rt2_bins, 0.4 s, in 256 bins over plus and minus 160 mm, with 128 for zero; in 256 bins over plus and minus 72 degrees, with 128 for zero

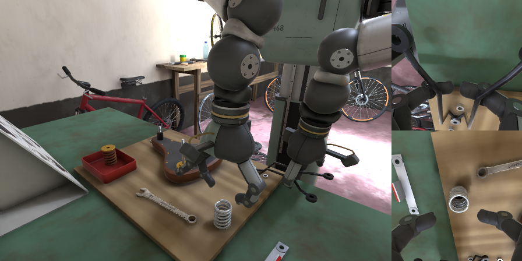R 597 69 93, 0 0 -100, -9 -100 0, 50, tips 0 -35 130, 23 101 131, 0 33 132, -23 102 129. L 384 135 32, -11 -13 -98, 99 -9 -10, 6, tips 0 13 129, 23 -102 129, 0 -11 130, -23 -102 129. Base. Camera 891 248 368, -70 -59 -40, -65 76 0

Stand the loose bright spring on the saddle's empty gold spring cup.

0 126 126 98 128 128 128 152 128 128 128 128 128 128 128 128 128 128 128 128 128 128 128 128 128 128 245 128 128 128 128 128 128 128 128 128 128 128 128 128 128 128
